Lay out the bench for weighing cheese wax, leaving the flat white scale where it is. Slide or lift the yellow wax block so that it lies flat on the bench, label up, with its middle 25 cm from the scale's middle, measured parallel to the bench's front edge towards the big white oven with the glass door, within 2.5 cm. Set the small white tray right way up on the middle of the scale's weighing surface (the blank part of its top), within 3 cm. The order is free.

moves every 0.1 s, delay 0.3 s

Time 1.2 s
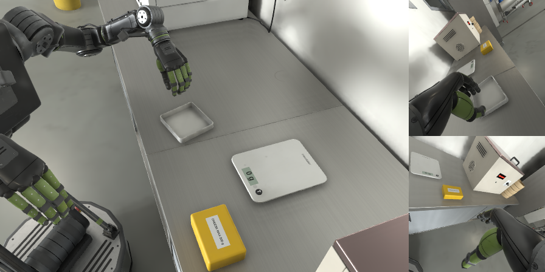C546 R426627331501600500590499457096t515488623i521606624m504606625r487607622l472604602e372588274 L475662453512597480450523583034t515478625i521430625m504429625r488428622l473426609e398653508

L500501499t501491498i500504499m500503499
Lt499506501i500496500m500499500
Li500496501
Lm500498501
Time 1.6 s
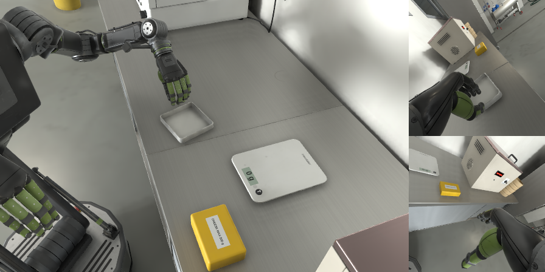C546 R423627327500600499590499457096t515488623i521606624m504606625r487607622l472604602e364590270 L475670453512597477455526586022t516470623i521435625m504432625r488430622l473428609e394657505

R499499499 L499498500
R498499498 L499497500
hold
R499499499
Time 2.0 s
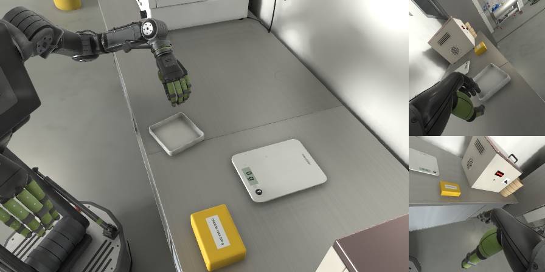C546 R423627327500600499590500457096t515488623i521606624m504606625r487607622l472604602e365590270 L475670453512597477455526586029t515475624i521431626m504431625r488430622l473428609e394657505

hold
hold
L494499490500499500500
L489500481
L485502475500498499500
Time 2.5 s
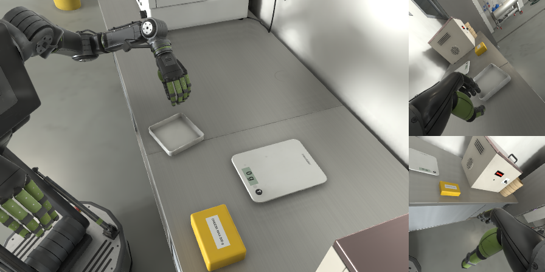C546 R422626327500600499590500457096t515488623i521606624m504606625r487607622l472604602e364590270 L475670453512597477455526586030t515476624i521431626m504430625r488430622l473428609e394657505

L483505473500497499500
L486512479
L492519488500499500500
L497519494
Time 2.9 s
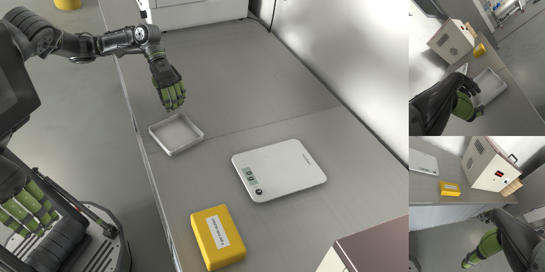C546 R422626327500600499590500457096t515488623i521606624m504606625r487607622l472604602e364590270 L470671445513597477453526584030t515476624i521431626m504430625r488430622l473428609e392658504

L499515498
L499508500
hold
hold
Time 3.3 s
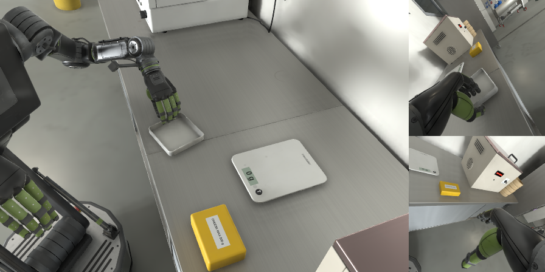C546 R422626327500600499590500457096t515488623i521606624m504606625r487607622l472604602e364590270 L468678440513597478452526584030t515476624i521431626m504430625r488430622l473428609e388661502

hold
Lt500495500i500506500m500505500r500505500l500505500
hold
Lt500495500i500506500m500505500r500505500l500505500
Lt500496500i500507500m500505500r500505500l500505500
Lt500496500i500506500m500505500r500505500l500505500
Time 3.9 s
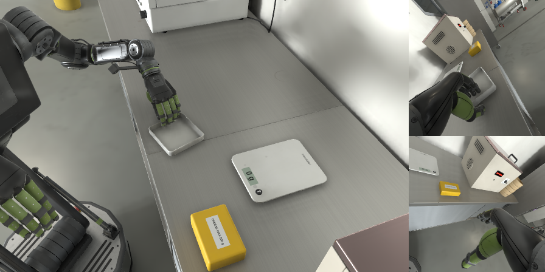C546 R422626327500600499590500457096t515488623i521606624m504606625r487607622l472604602e364590270 L467680440513597477452526584028t515475624i521432626m504431625r488431622l473429609e386662501

Li500507499m500505500r500505500l500505500
Lt500496500i500507499m500505500r500505500l500505500
Lt500496500i500506500m500505500r500505500l500505500
Lt500496500i500505500m500505500r500506500l500505500
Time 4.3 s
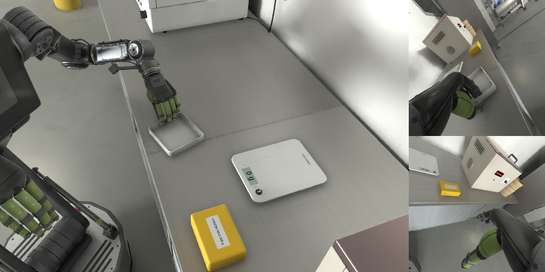C546 R422626327500600499590500457096t515488623i521606624m504606625r487607622l472604602e364590270 L467680440513597478452526584014t515469624i521441626m504438625r488438622l472436609e386662501

Lt500496500m500505500r500506500l500505500
Lt500496500i500502499m500505500r500505500l500505500
Lt500495498i500505498m500501499r500506500l500507500
Lt501489496i499508497m500501498
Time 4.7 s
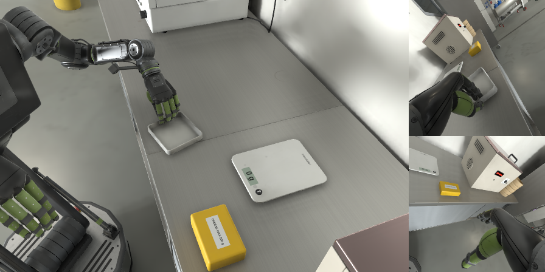C546 R422626327500600499590500457096t515488623i521606624m504606625r487607622l472604602e364590270 L467680440513597478452526584004t515465624i521447626m504445625r487444622l472442609e386662501

Lt502484494i499511496m500502498
Lt502484494r501504498
Li499511496
Lt501484494m500502499r501504498
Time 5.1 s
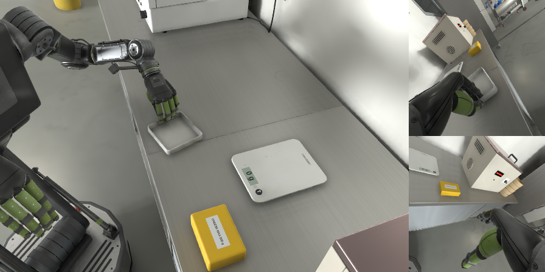C546 R422626327500600499590500457096t515488623i521606624m504606625r487607622l472604602e364590270 L467680440513597478452526584000t515463624i521448626m504448624r487450623l472450610e386662501

hold
hold
L500489500
L501478499500498500500
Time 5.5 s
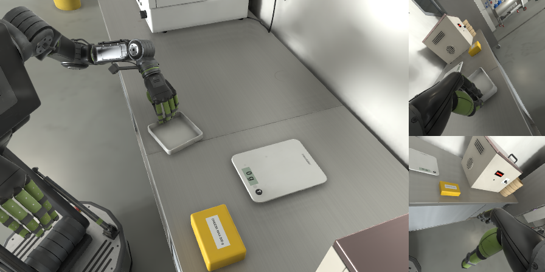C546 R422626327500600499590500457096t515488623i521606624m504606625r487607622l472604602e364590270 L467680440513597478452526584000t516462624i522449626m504449624r488451622l472451609e386662501

L504468496500493500500
L508464493500488500500
L518466485500484500500
L529472477500482500500
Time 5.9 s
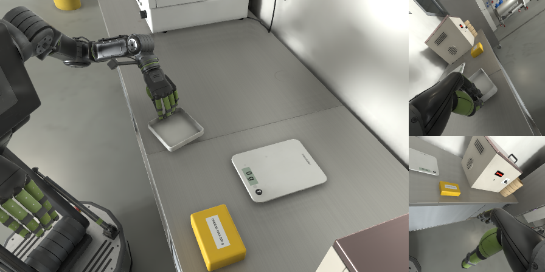C546 R422626327500600499590500457096t515488623i521606624m504606625r487607622l472604602e364590270 L468674440514597478450526583000t516462624i522449626m504449624r488451622l472451609e388661502

L536482472500482500500
L539491470500482499500
L540496469500482499500e550498478
L539498468499482499500e547507466
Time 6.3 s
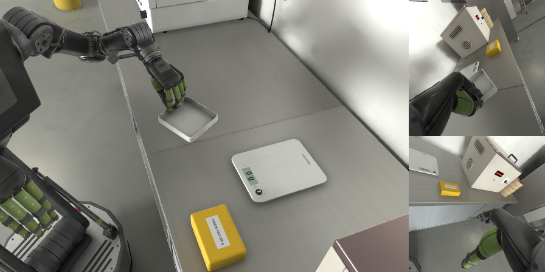C546 R422626327500600499590499457096t515488623i521606624m504606625r487607622l472604602e364590270 L478661433518597482432525568000t516462624i522449626m504449624r488451622l472451609e402657504

L539499468499482499500e543513456
L539500468500481499500
L539499467500481499500
L539499467500482499500
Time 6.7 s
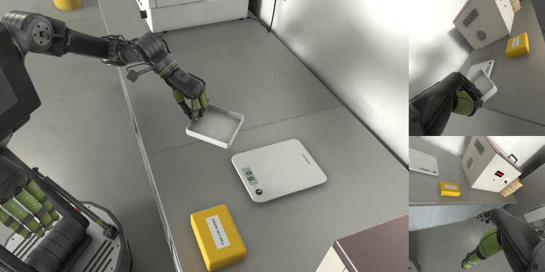C546 R423626327500600499590500457096t515488623i521606624m504606625r487607622l472604602e364589270 L496659420522597487416526547000t516462624i522449626m504449624r488451622l472451609e424655495

L539499468500482500500i498512495
L539500468500482500500
L539500467500482499500
L538502467501483499500
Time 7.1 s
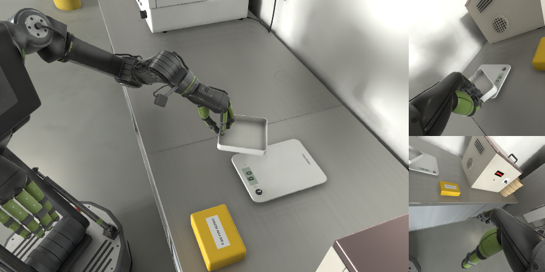C546 R423626327500600499590500457096t515488623i521606624m504606625r487607622l472604602e364590270 L514659407525597494406526522000t516462624i522449626m504449624r488451622l472451609e440659473

L536507469501483499500
L532513473500484499500
L520519481500487499500
L508521490500491499500
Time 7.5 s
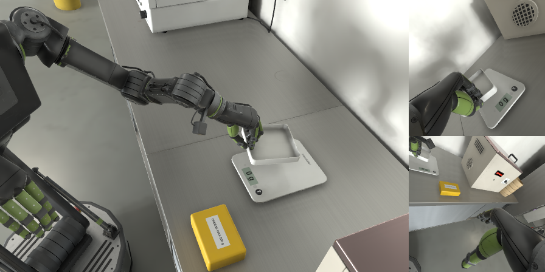C546 R423626326500600499590500457096t515488623i521606624m504606625r487607622l472604602e364589270 L531660394525597501403526496000t515462624i521449626m504449624r488451622l472451609e450656448

L501515497
hold
hold
hold
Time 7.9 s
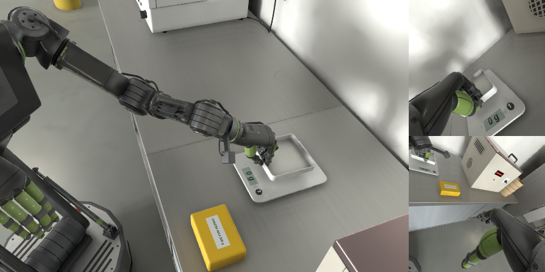C546 R423627326500600499590500457096t515488623i521606624m504606625r487607622l472604602e364589270 L540667388526597505406526479000t515462624i521449626m504449624r488451622l472451609e452652433

hold
hold
hold
L499500501
hold
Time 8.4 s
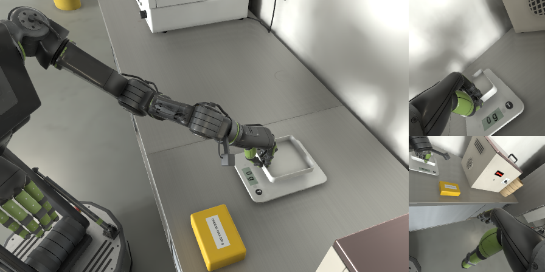C546 R423626326500600499590500457096t515488623i521606624m504606625r487607622l472604602e364589270 L539668388526596505406526479000t515462624i521449626m504449624r488451622l472451609e452653433

hold
hold
L501504501501500499500
L503510501501500497500t500485494
L503513500501500497500
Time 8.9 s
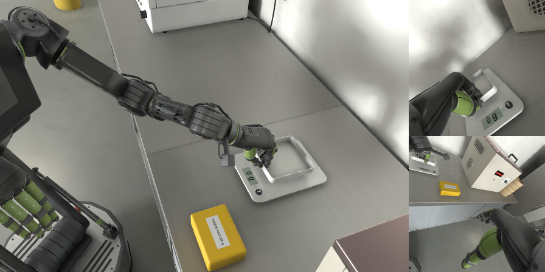C546 R423626326500600499590500457096t515488623i521606624m504606625r487607622l472604602e364589270 L539669388526596505406526479000t515462624i521449626m504449624r488451622l472451609e452653433

L503512500500500497500
L502509501500500497500
L501505501
L500502501
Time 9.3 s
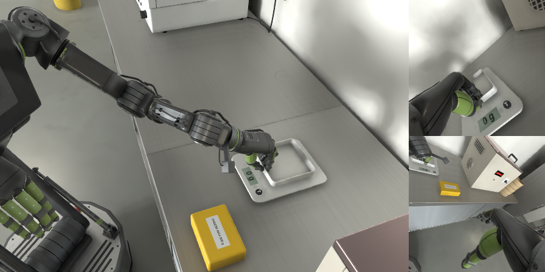C546 R423626326500600499590500457096t515488623i521606624m504606625r487607622l472604602e364589270 L541673388529596507407529479000t515462624i521449626m504449624r488451622l472451609e451654433

hold
hold
Lt500489496i499509496r500502499
L499500501t500496499i500503499m500501500r500501500
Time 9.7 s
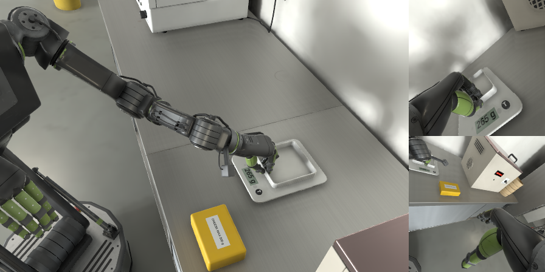C546 R422626326500600499590500457096t515488623i521606624m504606625r487607622l472604602e364589270 L542675388531595507407532479000t515462624i521449626m504449624r488451622l472451609e450655433

Lt500501500i500499500m500499500r500499500l500499500
L499498501t500503500i500497500m500497500r500497500l500496500
L499491501t500505500i500493501m500494500r500495500l500495500
L499481500t500518500i501479499m500484501r500477501l499477500e506492500
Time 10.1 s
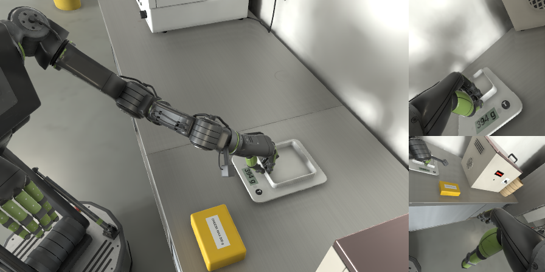C546 R422626326500600499590500457096t515488623i521606624m504606625r487607622l472604602e364590270 L542675388531595507407532479000t515463624i522448626m504449624r487451622l472451609e450655433

L497469497500499501500t500528500i499473499m500472501r499467499l500470500e509486497
L494463492499499502500t500535500i499470499m500468501r500463499l501463497
L486465480499498504500t500532499i499465498m500466501r501470500l500472495
L477472469498497506500m500475500r501479499l501482494
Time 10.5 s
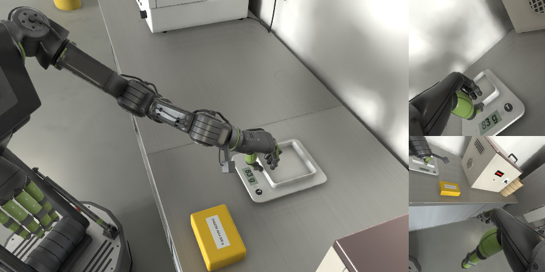C546 R423627326500600499590500457096t515488623i521606624m504606625r487607622l472604602e364589270 L542670388530595507407531479023t515475624i522434626m504437625r487436623l471436610e451654433

L472483462498497507500i500486498m500484499l501491496
L470492460498497508500t500503499r500492499
L469497459498497507500l500498499
L469499459498498507500l500498499e493487467
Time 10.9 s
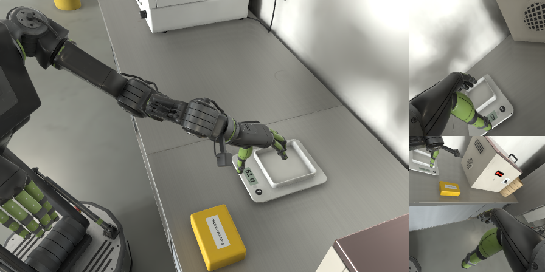C546 R423626326500600499590500457096t515488623i521606624m504606625r487607622l472604602e364589270 L534657378524597505406524475096t515511623i521396624m504398626r488399622l472401605e454647425

L469501459498498507500e495483472
L470501459498497507500l500499500e498476475
L471505461498497507500l500499500e498475477
L474509466498498507500l500499499e496478479
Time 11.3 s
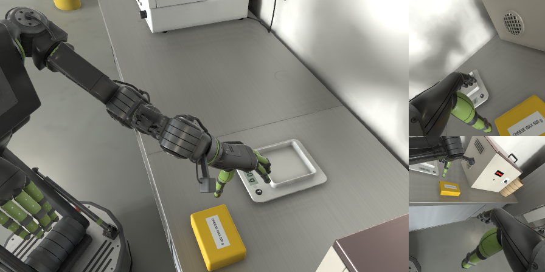C546 R422627326500600499590500457096t515488623i521606624m504606625r487607622l472604602e364589270 L521657359513599503405513471096t515512623i521394624m504394625r487393622l472397603e451643411

L482515477498498505500e496487486
L491518489499499503500e497495493
L497513498499500502500e500499498
L499503500499500501500e500499499
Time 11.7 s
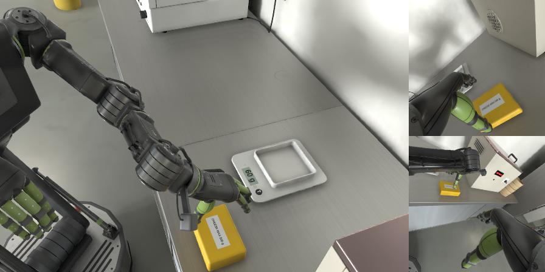C546 R422626326500600499590500457096t515488623i521606624m504606625r487607622l472604602e364589270 L509660342503600501406503467096t515512623i521394624m504394625r487393622l473398603e449633401

hold
hold
hold
hold
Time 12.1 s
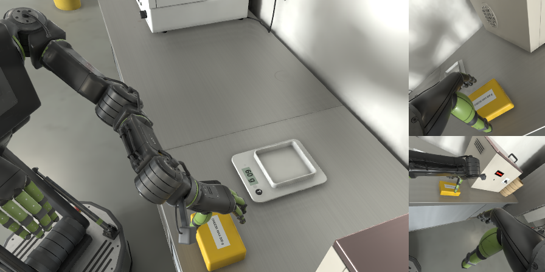C546 R423627326500600499590500457096t515488623i521606624m504606625r487607622l472604602e364589270 L508665340500600500406500466096t515512623i521394624m504394625r487393622l473399604e449632399

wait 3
Li500499500
Lt500506498i500493497m500496498r500499499
Lt500514493i500485491m500488493r500493496l499494497
Lt500519488i500482488m500481488r500484490l498490493
Lt500517487i500482486m500481486r500482487l497482486
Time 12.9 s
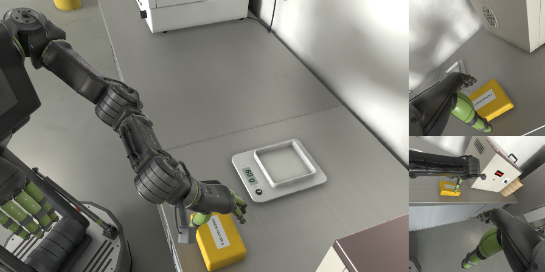C546 R422626326500600499590500457096t515488623i521606624m504606625r487607622l472604602e364589270 L507665340500600500406500466096t515513623i521393624m504394625r487393622l473399604e449632399

L499498502t500510490i500489490m500487490r500488491l497481483
Lt501505494i500494493r500492493
L500499502t499502497r500494495
Lt500501499l500497497
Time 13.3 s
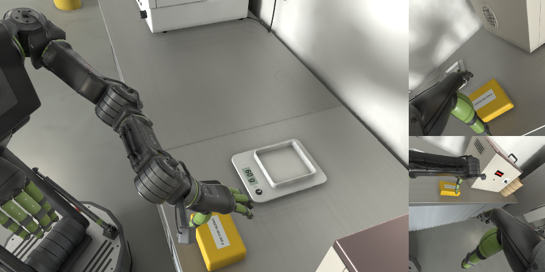C546 R422626326500600499590500457096t515488623i521606624m504606625r487607622l472604602e364589270 L507665340500600500406500466096t515533610i521374611m504373612r487376610l471386595e449632399

L499503501t499494507i500512510m500511509r500512510l502510511
L499512501500499500500t500488510i500512510m500513510r500512510e500500501
L499520502i500513510m500513510r500513510l502512511e501502502
L501523502t500490505m500508505r500507504e500503502
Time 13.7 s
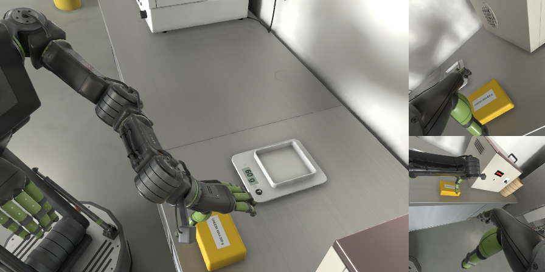C546 R422626326500600499590500457096t515488623i521606624m504606625r487607622l472604602e364589270 L508665340500600500406500466096t515536606i521370607m504370609r487369605l470376585e449632399

L500522502499499500500t500494503i500506503m500505503r500506504l500503502e500503501
L500517502t500496502i500505503m500504502r500504502e500502500
L499511502t500497502m500503502e500502500
L499505501t500498502i500499500m501500500
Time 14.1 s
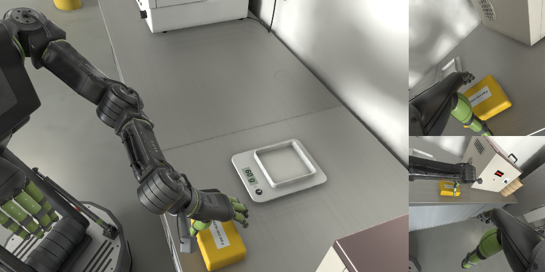C546 R422626326500600499590500457096t515488623i521606624m504606625r487607622l472604602e364589270 L508674340500600501406500465096t515523617i521385619m504385620r487385617l472391599e449633400

Lt500501499i500503501m500502501
Lt500505497i500501500m500501500
Lt500499500i500501500m500499500
Lt500490504i500502501m500501500r500505503l499501501
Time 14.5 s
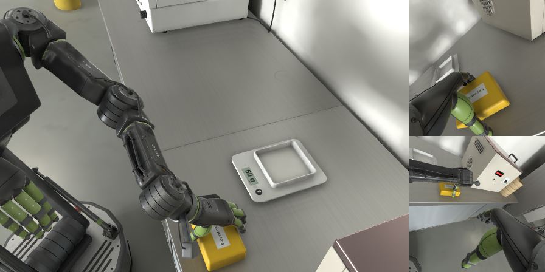C546 R422627326500600499590500457096t515488623i521606624m504606625r487607622l472604602e364589270 L508678340500600500407500464096t515519620i521388621m504388622r487388618l473394601e449634401

Lt500493504i500507504m500509503r500509503l500508505
Lt500493504i500509504m500512503r500512503l500510505
Lt500492503i500499499m500510502r500511501l500506503
Lt500489503i500495498m500512501r500512500l500496498
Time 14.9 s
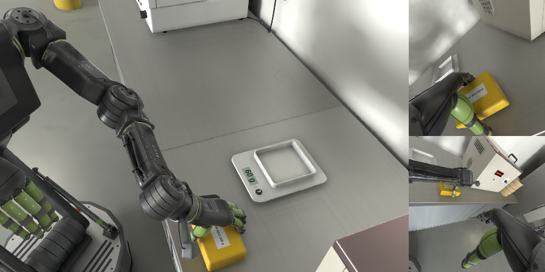C546 R422626326500600499590500457096t515488623i521606624m504606625r487607622l472604602e364589270 L508678340500600500407500464096t515515621i521390622m504389622r487390620l472395602e449634401

Lt500491501m500512500r500510500l500493496
Lt500496501i500504501m500502500r500499500
Lt500483503i500513504m500503501l500501501
Lt500470503i500518505m500506501l499503502
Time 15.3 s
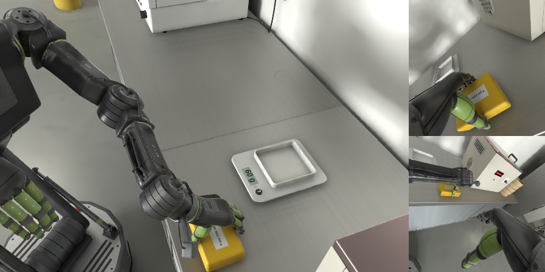C546 R422626326500600499590500457096t515488623i521606624m504606625r487607622l472604602e364589270 L508678340500600500406500465096t515507624i521390622m504402625r487403621l472399604e449634401

Lt500472502i500513503m500508500r500502501
Lt500469501i499518504m501518499r501508501l500501500
Li499519504l500501501
Ll500502501
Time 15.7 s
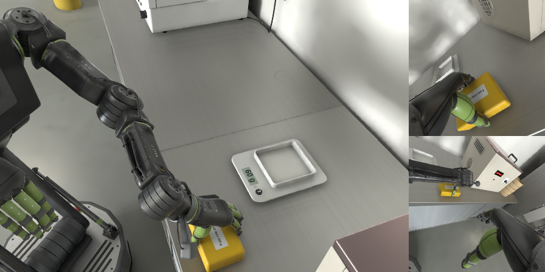C546 R422626326500600499590500457096t515488623i521606624m504606625r487607622l472604602e364589270 L507678340500600500406500465088t516502625i521397624m504401626r487400621l472399604e449634401

Lt499469501l500502501
Li500517504m501515499l500501500
L499495502
L499486502e506489500
L500473504i499520504m500514499r500505500l500493496e511481505
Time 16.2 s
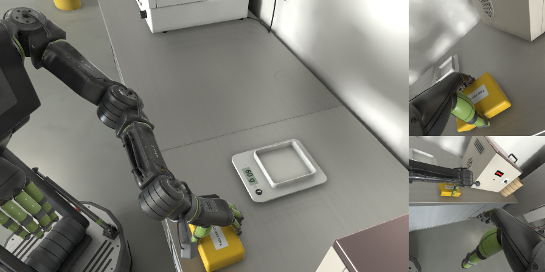C546 R422626326500600499590500457096t515488623i521606624m504606625r487607622l472604602e364589270 L508678340501600500406501465087t516503625i521398625m504403626r488402622l472401605e449634401

L502460510e515477511
L504457521
L507465536
L509477546
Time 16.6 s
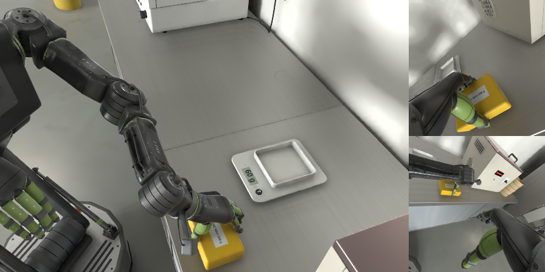C546 R423627326500600500590500457096t515488623i521606624m504606625r487607622l472604602e364589270 L508673341500600500407500464089t515504625i522397625m504404626r488403622l472401604e452631402

L510488552
L510494553e512505547
L511496553i499517503r501505501l500499500e509504547
L511497553501501501500e505504546
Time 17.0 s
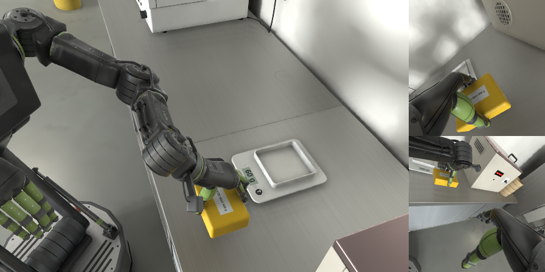C546 R422626326500600500590500457096t515488623i521606624m504606625r487607622l472604602e364589270 L511660354501600500407501465088t515504625i521398625m504404626r487403622l472395602e459628416

L510498553e502504546
L510497552500500500500i499515503m501514499l500502501e500500545
L510498552
L511497552
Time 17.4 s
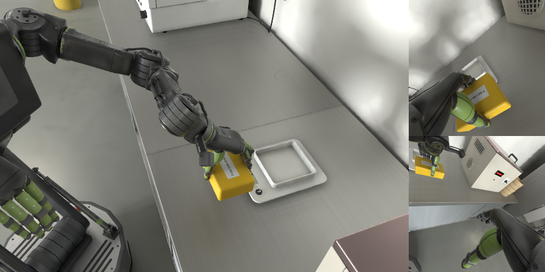C546 R423627326500600500590500457096t515488623i521606624m504606625r487607622l472604602e364589270 L515659377500600500406500465088t515504625i521399625m504403626r488403622l472394601e463630437

L510498552
L510497551r500505500l500499499
L510497551
L510497552e488493537
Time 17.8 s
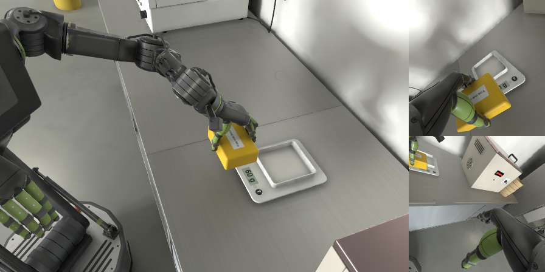C546 R423626327500600499590500457096t515488623i521606624m504606625r487607622l472604602e364589270 L520659400500600500406500465088t515504625i521398625m504403626r488403622l472396602e462631457

L509497552
L509499551
L510502550500501500500
L509509547
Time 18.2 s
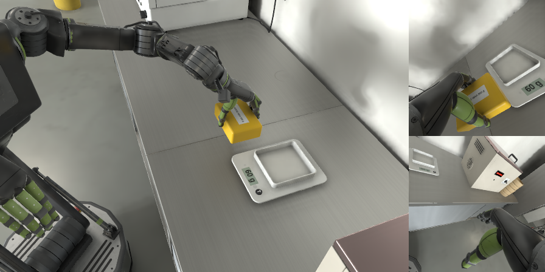C546 R423627327500600499590500457096t515488623i521606624m504606625r487607622l472604602e364590270 L525659422500600500406500465088t515504625i521398625m504403626r487403622l472395601e457629474

L506520538
L504527525
L501526511
L499518503
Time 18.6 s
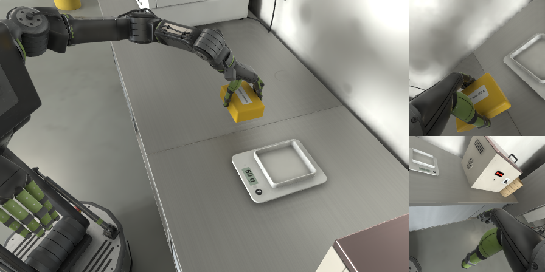C546 R423626327500600499590500457096t515488623i521606624m504606625r487607622l472604602e364590270 L529662444500600500406500466088t515504625i521398625m504403626r487403622l472395601e450627488

L498507499
hold
hold
hold
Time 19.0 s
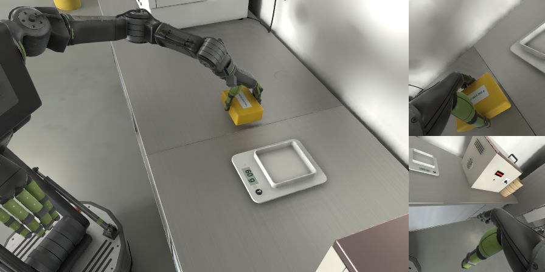C546 R423626327500600499590500457096t515488623i521606624m504606625r487607622l472604602e364590270 L531673452500600500406500466088t515504625i521398625m504403626r487403622l472395601e446630491

hold
hold
L499496498
L498496498
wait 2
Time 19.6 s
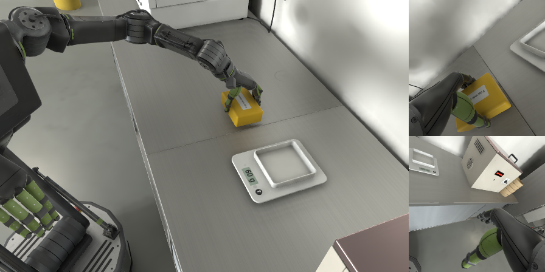C546 R423626327500600499590500457096t515488623i521606624m504606625r487607622l472604602e364590270 L531674451500600500406500466088t515504625i521398625m504403626r487403622l472395601e446630491

hold
L499503500
L499509499
L498509499
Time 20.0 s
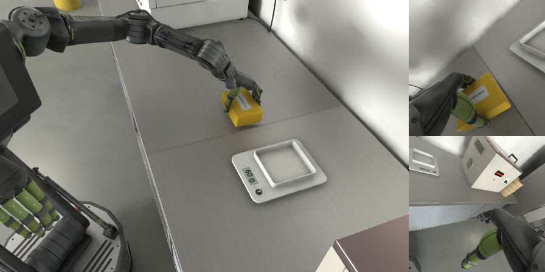C546 R423626327500600499590500457096t515488623i521606624m504606625r487607622l472604602e364590270 L530674451500600500406500466088t515504625i521398625m504403626r487403622l472395601e446630491

L498506500t498468501i499515503r501506501l500499500
hold
hold
Lm501514499l500502501
